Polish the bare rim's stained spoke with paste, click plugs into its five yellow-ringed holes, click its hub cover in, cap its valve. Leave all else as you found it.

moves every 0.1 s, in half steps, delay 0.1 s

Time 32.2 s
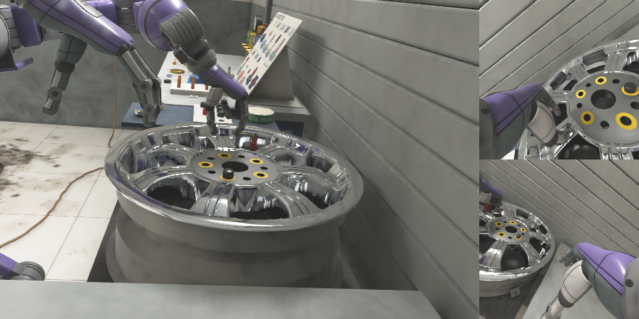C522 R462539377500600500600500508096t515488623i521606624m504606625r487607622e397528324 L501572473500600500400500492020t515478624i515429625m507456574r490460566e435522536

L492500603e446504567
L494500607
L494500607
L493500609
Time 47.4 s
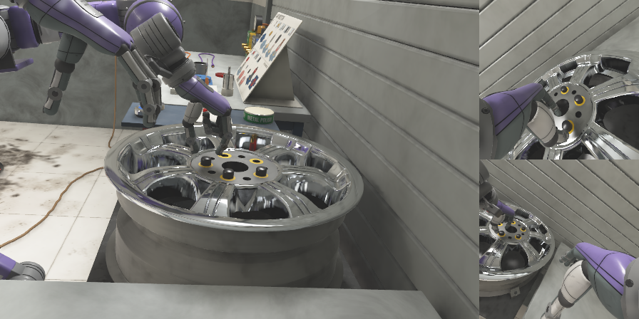C522 R462539377500600500600500508096t515488623i521606624m504606625r487607622e397528324 L493573445500600500400500492018t515476624i515430625m507457569r490459561e444521516

L491496604e460496594
L490500614m500499502e452502598
L490500614r500500501e446508596
L492500613e440510591
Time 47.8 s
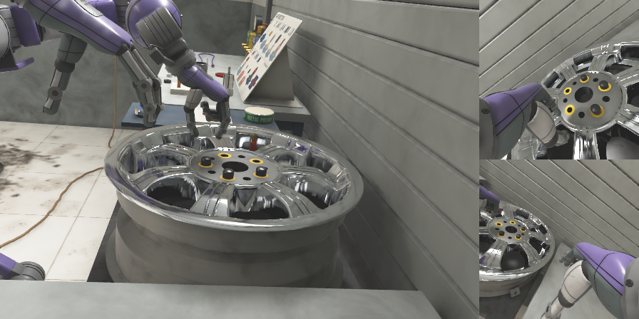C522 R462539377500600500600500508096t515488623i521606624m504606625r487607622e397528324 L491572465501600500400501492020t515477624i515429625m507457573r490460565e436520534

L491500610e438510581
L492500613e433514577
L492498613e428512570
L491500610e427510562
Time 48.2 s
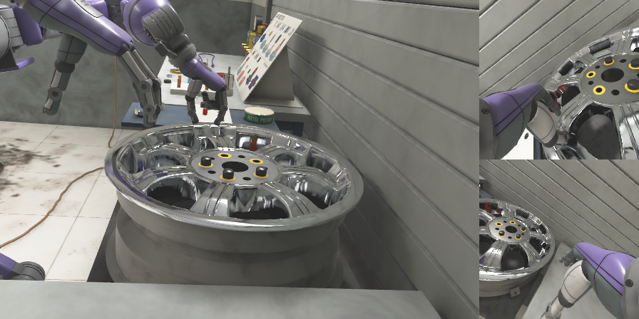C522 R462539377500600500600500508096t515488623i521606624m504606625r487607622e397528324 L489572489500600500400500491020t515477624i515429625m507456574r490460566e423523551

L492502613
L493498614
L492500613
L491500610
